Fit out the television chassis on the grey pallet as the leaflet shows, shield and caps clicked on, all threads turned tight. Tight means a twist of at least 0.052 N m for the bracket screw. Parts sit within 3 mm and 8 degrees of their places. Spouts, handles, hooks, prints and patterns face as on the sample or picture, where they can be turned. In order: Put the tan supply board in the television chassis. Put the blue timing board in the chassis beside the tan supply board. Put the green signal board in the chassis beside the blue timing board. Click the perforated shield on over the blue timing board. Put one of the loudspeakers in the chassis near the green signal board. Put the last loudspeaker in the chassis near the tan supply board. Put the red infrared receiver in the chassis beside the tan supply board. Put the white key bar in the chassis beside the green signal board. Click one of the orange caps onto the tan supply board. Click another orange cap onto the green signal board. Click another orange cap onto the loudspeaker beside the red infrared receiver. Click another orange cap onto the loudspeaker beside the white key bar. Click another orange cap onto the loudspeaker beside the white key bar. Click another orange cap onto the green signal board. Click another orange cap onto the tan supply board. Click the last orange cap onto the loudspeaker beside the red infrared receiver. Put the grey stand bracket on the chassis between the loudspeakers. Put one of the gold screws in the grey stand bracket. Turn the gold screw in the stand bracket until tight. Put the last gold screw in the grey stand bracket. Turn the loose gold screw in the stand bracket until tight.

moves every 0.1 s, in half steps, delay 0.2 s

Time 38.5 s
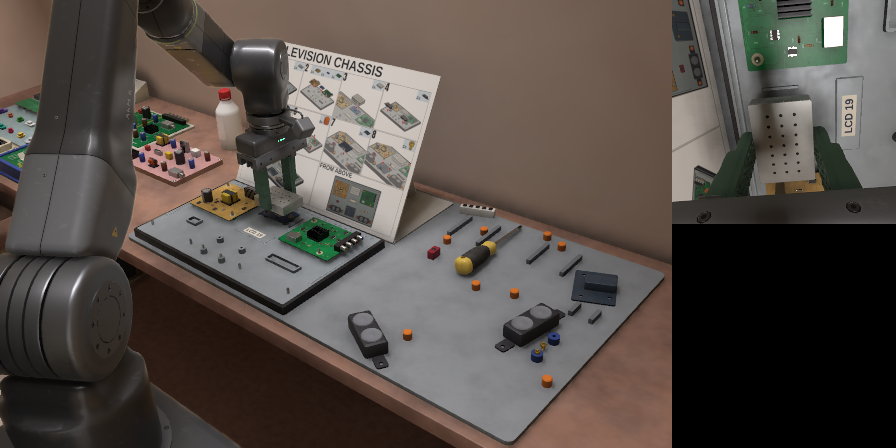C530 R464653527499600500431500427045e435529467

R501504498500502500500
R501512498
R501514498
R501512498
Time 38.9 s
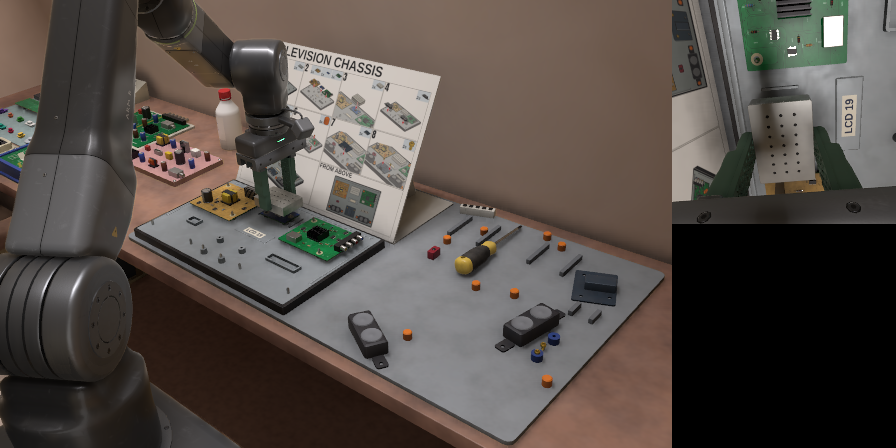C530 R464653527500600500431500428045e435530468

R499510497
R499510497
R501510498
R501512498
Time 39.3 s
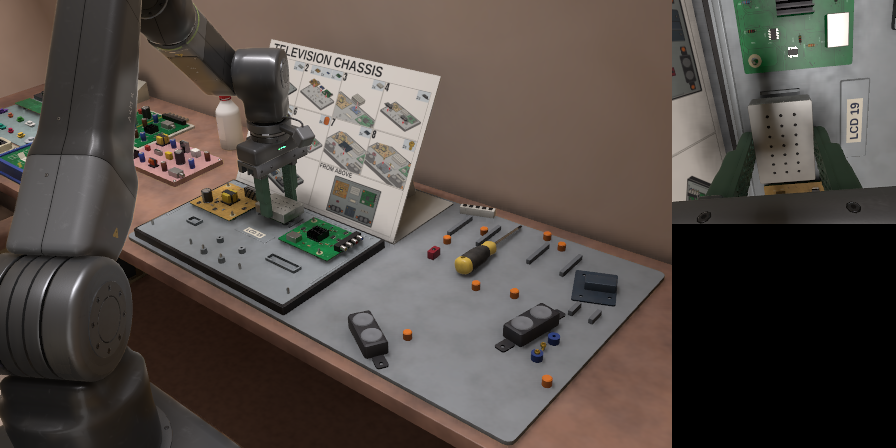C530 R464656527500600500431500428045e435531469

R501516498
R499520497
R501528496
R499534496
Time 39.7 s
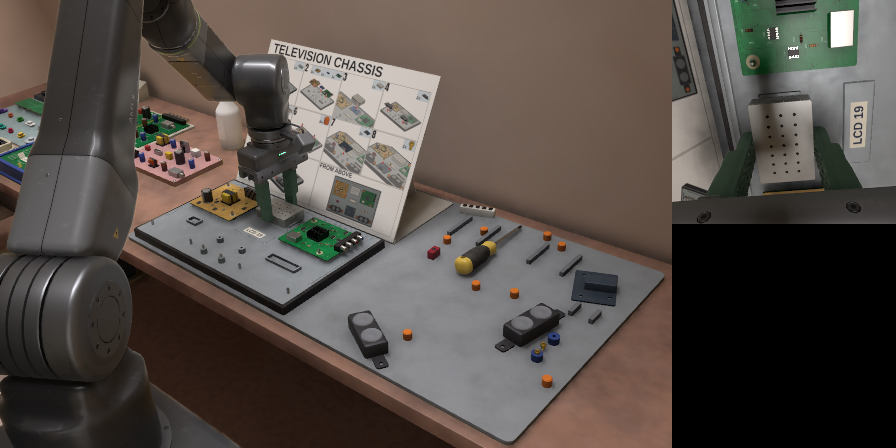C530 R464658527500600500431500428045e436532470

R501536498
hold
R501538498
hold
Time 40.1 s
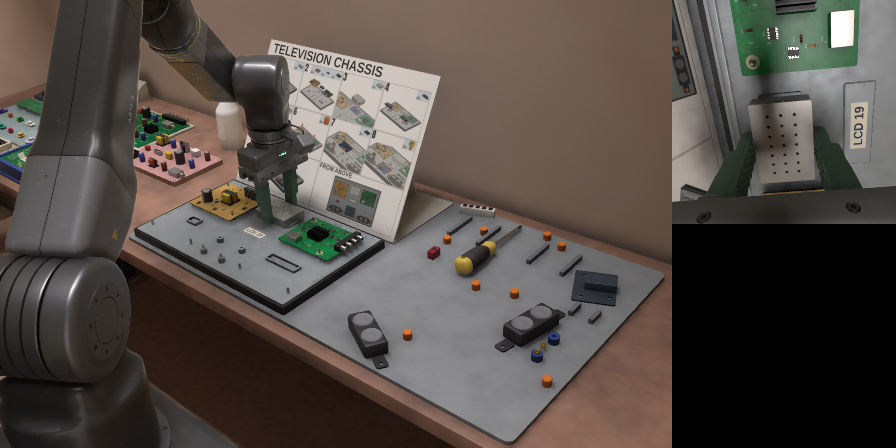C530 R464659527500600500431500428045e436533471

hold
R499518496
R499502496500500500510
R499500496500500500507
hold
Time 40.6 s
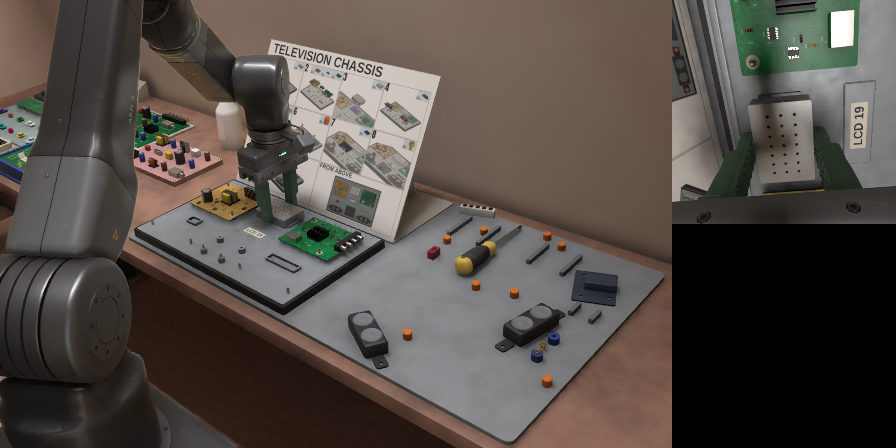C530 R464659527500600500431500428045e436533471

R501498498
hold
hold
R499496497
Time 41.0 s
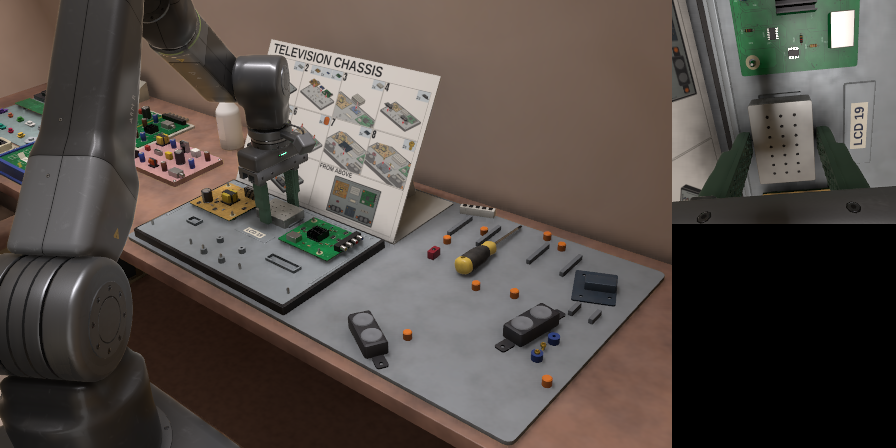C530 R464659527500600500431500428052e436532470

R499480497
R504464495
R521458479500496500500
R542460459500490500493
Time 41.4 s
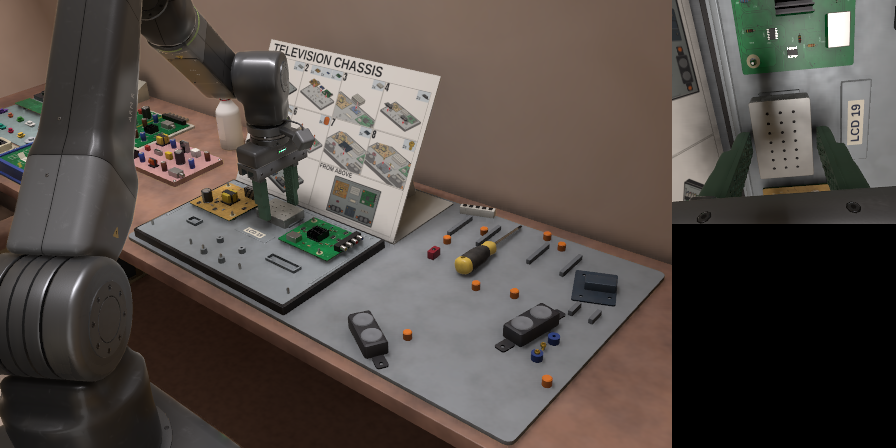C530 R464656527500600500431500428052e435531469

R567472435500476500500
R582486419500464500500
R591496413500458500500
R593500412500456500500
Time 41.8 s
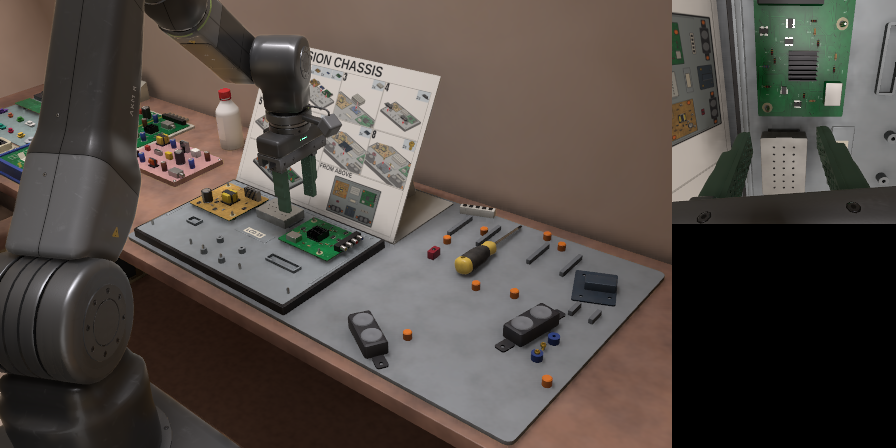C530 R472649519500600500438500421052e439525462

R593500412500454500500
R592500410499454497500
R592500410499454497500
R593500412498454499500
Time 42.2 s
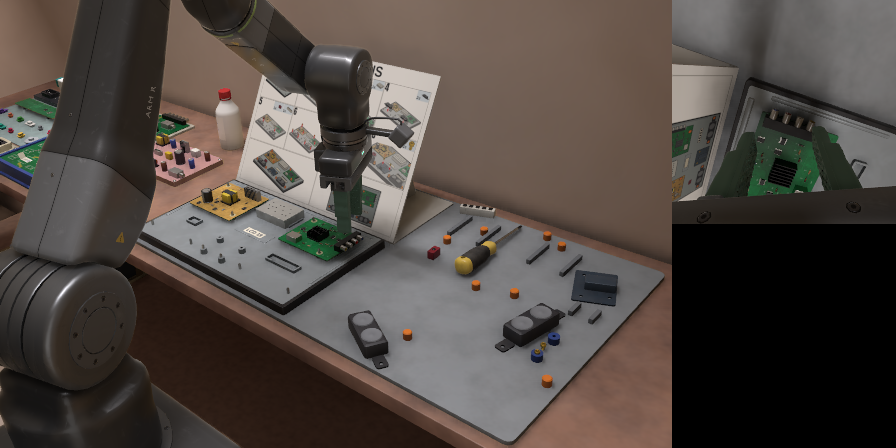C530 R495649497499600500472500404045e451522453

R593500412500454500500
R593502412501454498500
R593500412501454498500
R593500412498454499500
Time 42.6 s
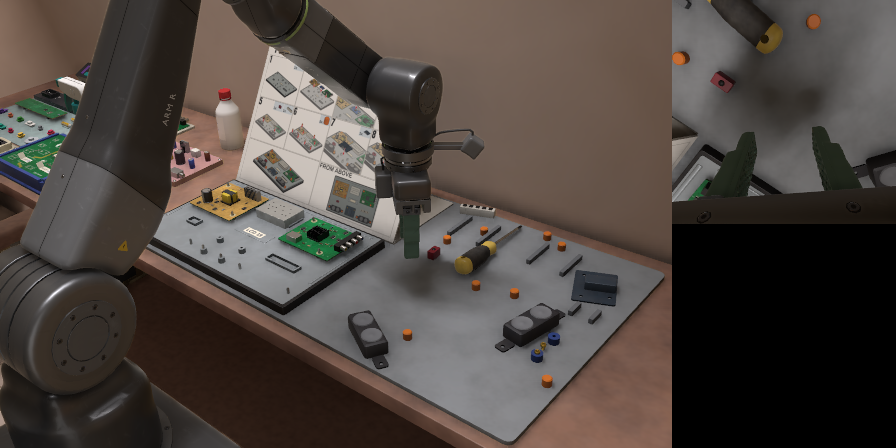C530 R516649478499600500506500400045e463522445

R591502412498454499500
R588502415499456497500
R579502424501462498500
R564506437500470500500
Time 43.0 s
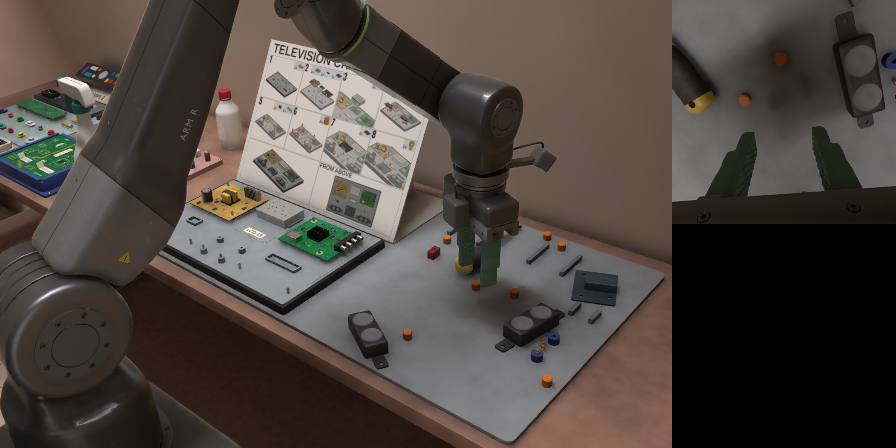C530 R537650458499600500540500408045e475525436

R542512459498482499500
R521516479499492497500
R507510492
R501502498
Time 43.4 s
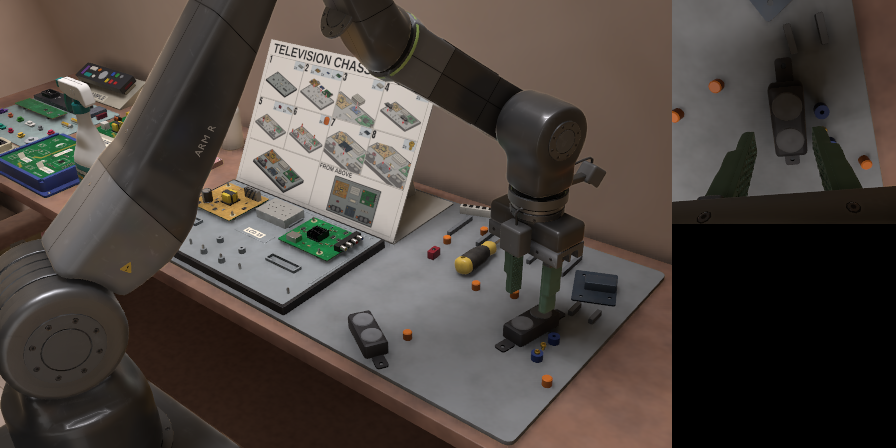C530 R550652447499600500557500418045e484529430

hold
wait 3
R496498501
hold
hold
